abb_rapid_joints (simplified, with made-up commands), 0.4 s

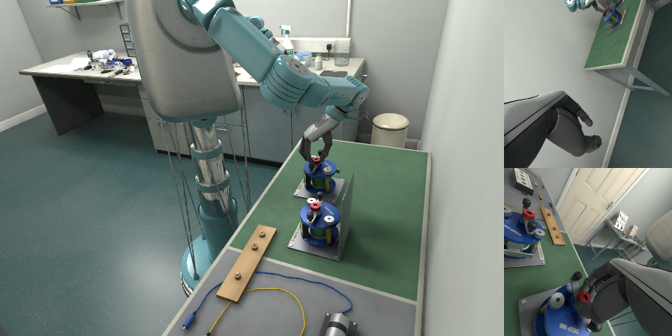R joints 31 56 -54 89 82 -101 -142, 275 -371 118, 1 0 -100, -98 21 -1, 15, tips 14 32 123, 24 62 124, 6 62 124. L joints 44 67 -64 105 73 -35 -39, 459 298 210, 31 14 -94, -42 91 0, 11, tips 16 -28 124, 16 -65 125, 6 -43 74. Torso joints 490. Base. Camera -156 -1148 656, 23 81 -53, 94 -33 -9
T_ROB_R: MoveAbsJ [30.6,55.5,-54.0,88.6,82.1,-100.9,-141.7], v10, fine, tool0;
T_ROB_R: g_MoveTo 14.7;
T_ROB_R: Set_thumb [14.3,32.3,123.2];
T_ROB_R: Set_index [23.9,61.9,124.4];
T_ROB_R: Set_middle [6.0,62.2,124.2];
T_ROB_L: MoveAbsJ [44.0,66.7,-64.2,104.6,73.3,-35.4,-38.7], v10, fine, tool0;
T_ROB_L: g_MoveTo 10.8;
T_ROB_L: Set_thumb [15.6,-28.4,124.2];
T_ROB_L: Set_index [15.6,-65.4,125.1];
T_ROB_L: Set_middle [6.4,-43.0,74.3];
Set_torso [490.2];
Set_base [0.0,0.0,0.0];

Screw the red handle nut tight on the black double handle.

T_ROB_R: MoveAbsJ [24.4,59.3,-47.0,87.1,92.0,-91.2,-126.9], v80, fine, tool0;
T_ROB_R: g_MoveTo 0.0;
T_ROB_R: Set_thumb [17.8,55.9,114.4];
T_ROB_R: Set_index [21.4,50.2,120.6];
T_ROB_R: Set_middle [6.0,51.3,119.4];
T_ROB_L: MoveAbsJ [44.0,66.7,-64.2,104.5,73.4,-35.4,-38.8], v10, fine, tool0;
T_ROB_L: Set_thumb [15.5,-27.9,124.2];
T_ROB_L: Set_index [15.3,-64.6,125.1];
T_ROB_L: Set_middle [6.3,-42.9,73.7];
Set_base [0.1,0.1,0.0];
